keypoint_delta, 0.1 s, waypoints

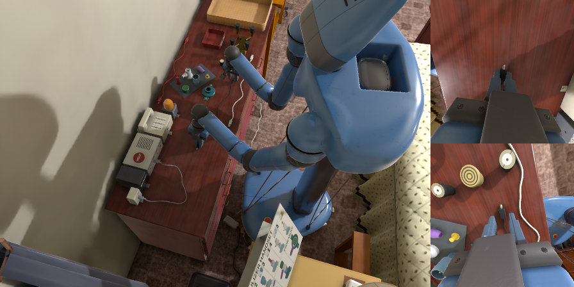R 63 1430 1224, 6 98 18, 90 2 -44, 30. L -118 1440 811, -8 98 -16, -91 0 42, 13. Base. Camera 1470, -2 87 49, 100 3 0

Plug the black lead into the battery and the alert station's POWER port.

R500524505504501496504499496 L500500500512500495489500505 B500500500
